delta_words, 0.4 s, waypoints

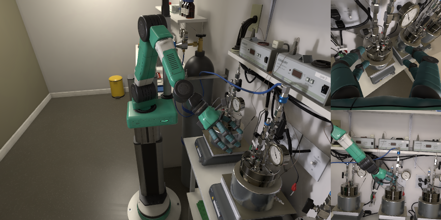R 231 453 541, 70 56 -44, -39 -22 -89, 89, tips 20 -54 146, 18 51 147, -18 51 147, -18 -51 146. Camera 792, -1 51 86, 100 3 0

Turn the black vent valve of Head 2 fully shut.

R left 20 up 21 away 3 tipaway 1 close 3t499502500i500500500m500500500r500500500
